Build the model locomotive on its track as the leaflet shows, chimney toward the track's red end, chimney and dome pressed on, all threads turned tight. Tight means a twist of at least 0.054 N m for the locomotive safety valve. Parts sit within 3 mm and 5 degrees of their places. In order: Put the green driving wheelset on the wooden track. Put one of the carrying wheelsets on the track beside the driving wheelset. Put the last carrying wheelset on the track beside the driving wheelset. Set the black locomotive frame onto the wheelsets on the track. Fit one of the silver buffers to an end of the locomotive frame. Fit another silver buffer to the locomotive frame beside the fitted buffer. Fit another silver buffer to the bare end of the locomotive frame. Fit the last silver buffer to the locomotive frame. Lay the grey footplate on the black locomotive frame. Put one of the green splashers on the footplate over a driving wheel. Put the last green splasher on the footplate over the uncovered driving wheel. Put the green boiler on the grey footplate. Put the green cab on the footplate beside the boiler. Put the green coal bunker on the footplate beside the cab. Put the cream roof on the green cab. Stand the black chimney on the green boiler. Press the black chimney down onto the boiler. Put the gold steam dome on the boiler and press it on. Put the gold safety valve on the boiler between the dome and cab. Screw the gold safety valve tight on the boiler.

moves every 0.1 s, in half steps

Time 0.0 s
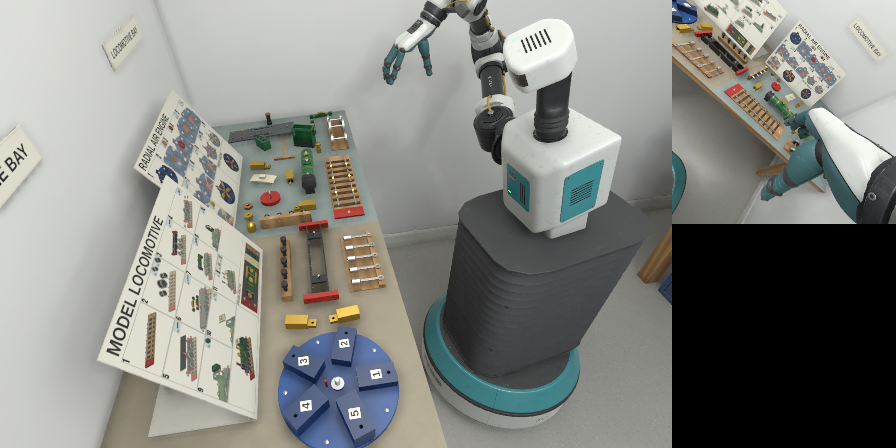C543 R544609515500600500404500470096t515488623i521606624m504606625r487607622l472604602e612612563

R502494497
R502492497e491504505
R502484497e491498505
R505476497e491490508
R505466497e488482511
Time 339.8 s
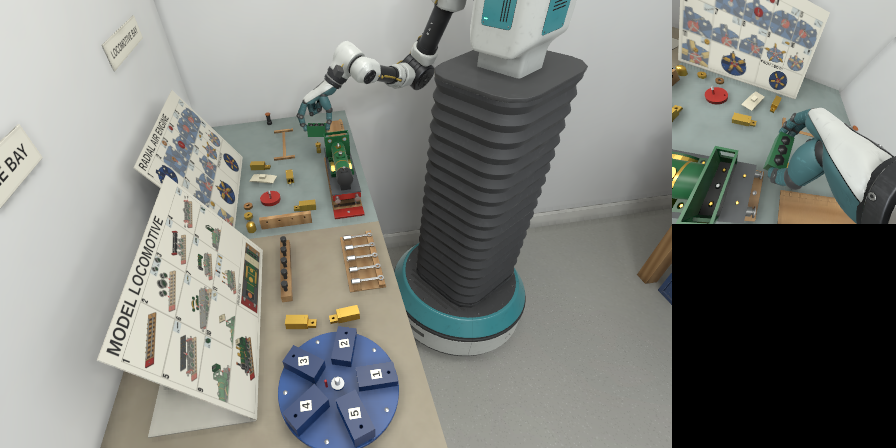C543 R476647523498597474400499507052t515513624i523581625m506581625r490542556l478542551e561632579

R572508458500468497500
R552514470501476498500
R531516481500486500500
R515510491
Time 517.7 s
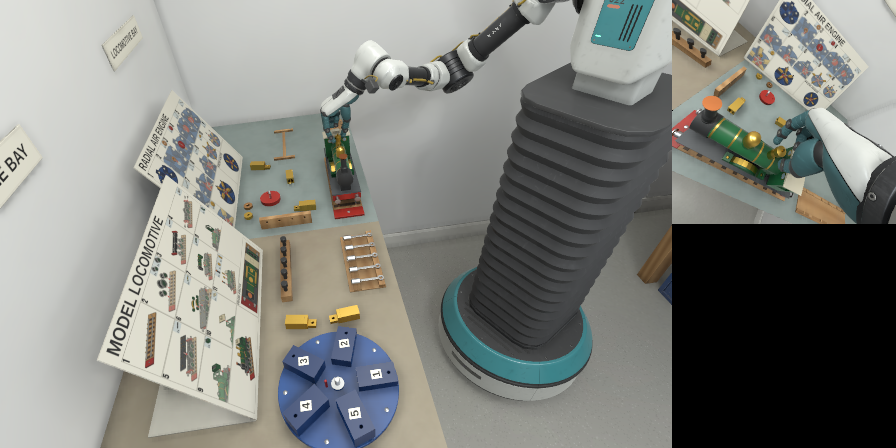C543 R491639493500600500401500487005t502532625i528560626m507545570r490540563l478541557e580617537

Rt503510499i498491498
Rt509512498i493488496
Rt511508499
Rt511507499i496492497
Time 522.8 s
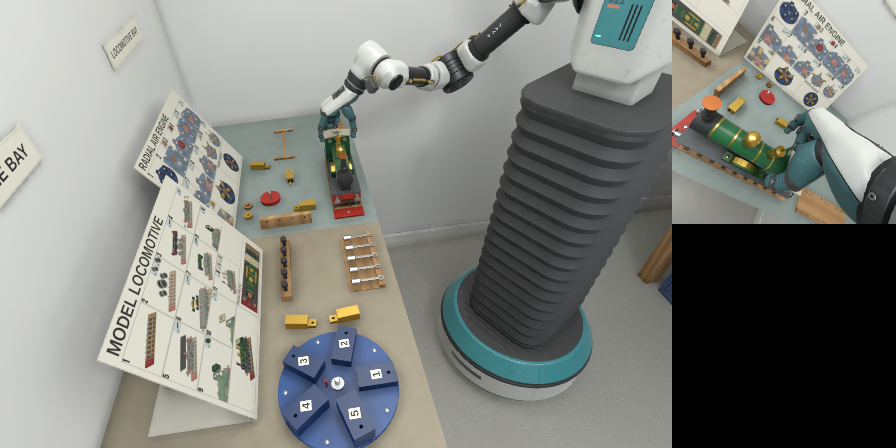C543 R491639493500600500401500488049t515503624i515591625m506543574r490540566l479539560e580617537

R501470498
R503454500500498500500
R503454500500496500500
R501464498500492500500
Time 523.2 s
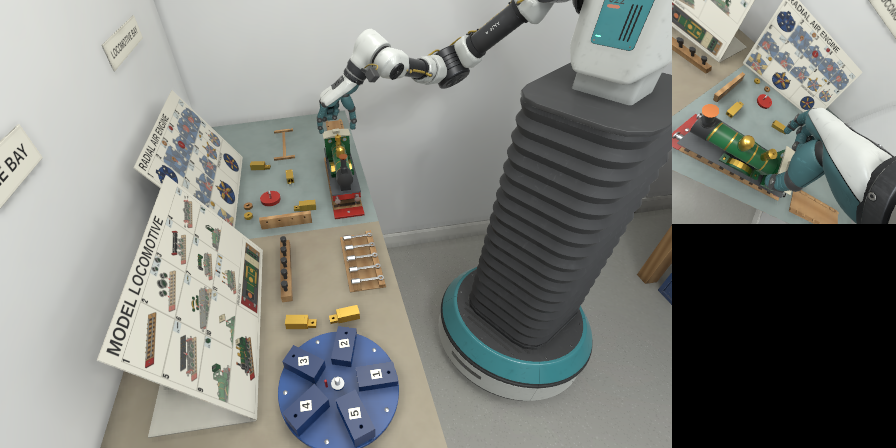C543 R491632493500600500401500486049t515503624i515591625m506543574r490540566l479539560e577614539

R501474498500486500500
R501476498500480500500
R503472500500472500500
R502468497500468500500
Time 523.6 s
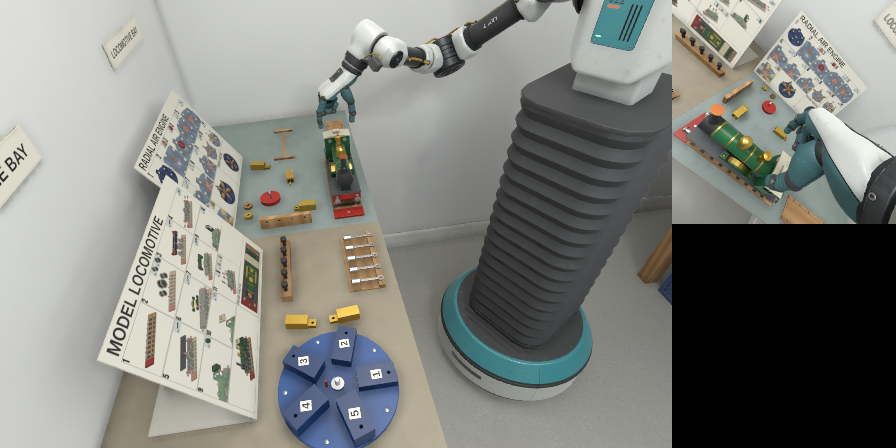C543 R491627493500600501405500470049t515503624i515591625m506543574r490540566l479539560e575608545

R501468498500468500500
R502470497500470500500
R501472498500474500500
R501474498500474500500
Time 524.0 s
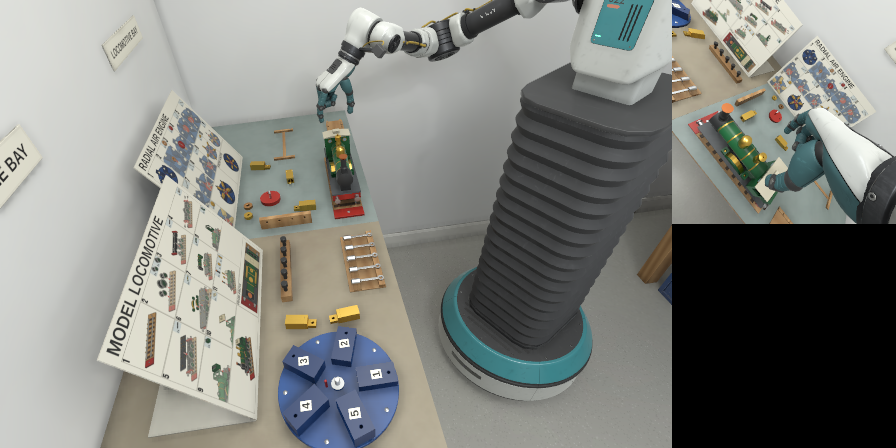C543 R491622493500600501413500451049t515503624i515591625m506543574r490540566l479539560e572599552

R501470498500470500500
R501468498500466500500
R501468498498466499500
R501472498498472499500
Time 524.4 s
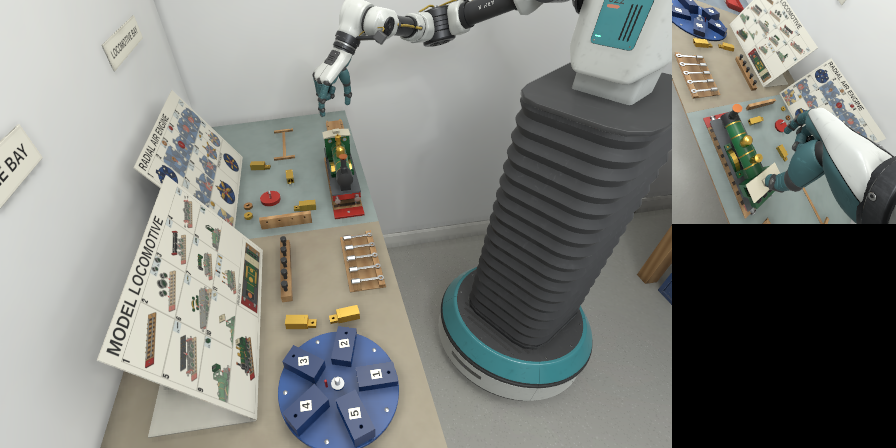C543 R491616493500600501426500433049t515503624i515591625m506543574r490540566l479539560e570590557

R502476497499478502500
R502484497499486502500
R501492498500494500500
R501494498
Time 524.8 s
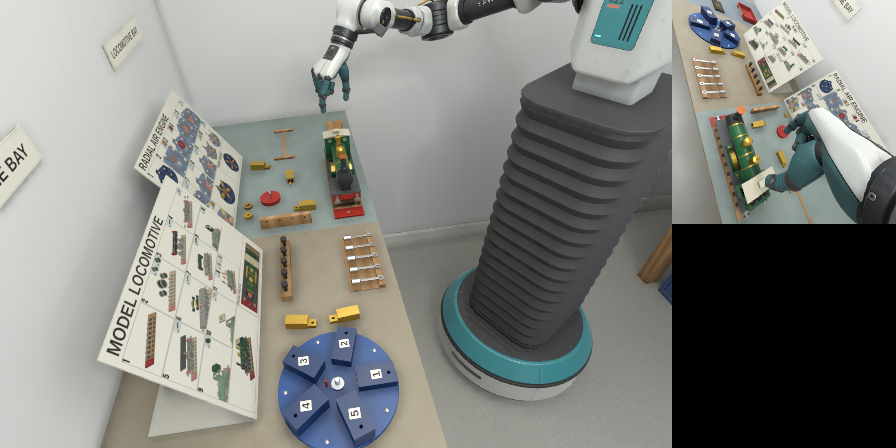C543 R491614493499600500432500427049t515503624i515591625m506543574r490540566l479539560e569587558

hold
hold
hold
hold
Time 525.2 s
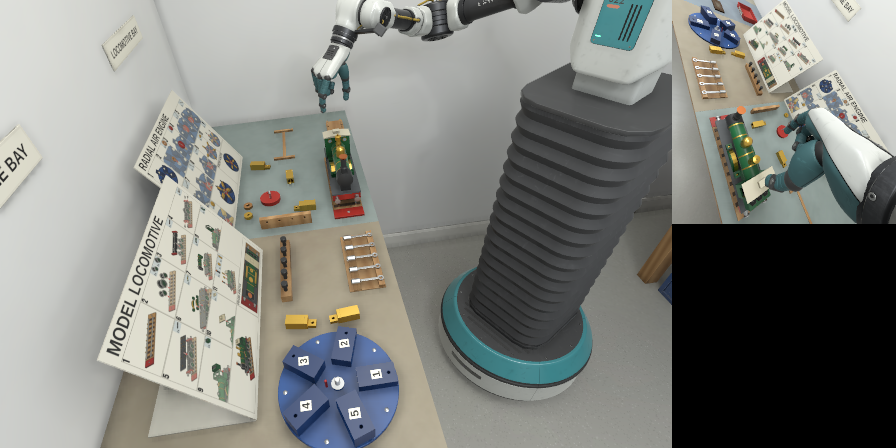C543 R491614493500600500432500427049t515503624i515591625m506543574r490540566l479539560e569587558

hold
hold
hold
hold
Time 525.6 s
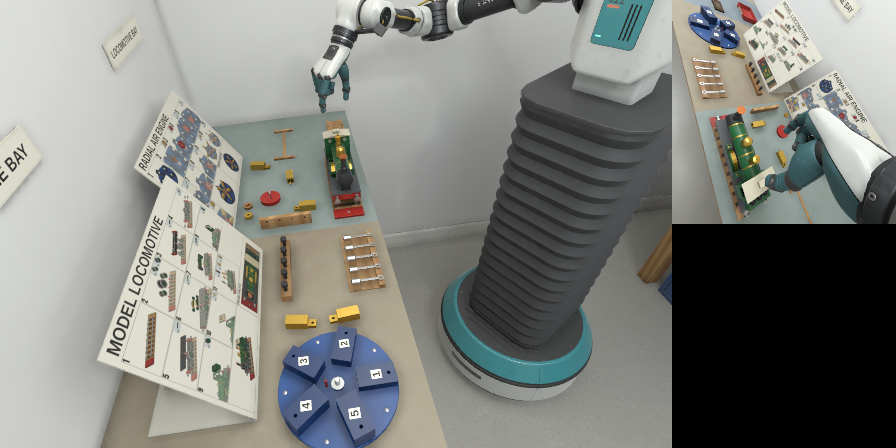C543 R491614493499600500432500427049t515503624i515591625m506543574r490540566l479539560e569587558

done
